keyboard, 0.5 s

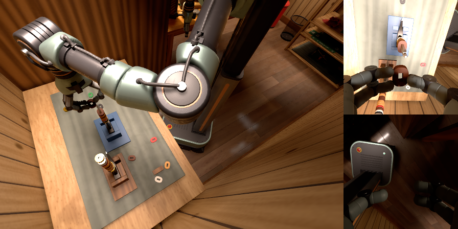R 156 670 994, 6 100 -2, 6 2 100, 37, tips 0 -28 129, 12 27 130, -12 26 131. L -227 480 295, 10 99 -3, 83 -7 56, 18, tips 0 18 129, 12 -18 130, -12 -17 130. Base. Camera 1547, 8 87 49, 100 -9 0

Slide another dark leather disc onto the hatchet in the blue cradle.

L> d2 f7 w4 k1 e2 x15
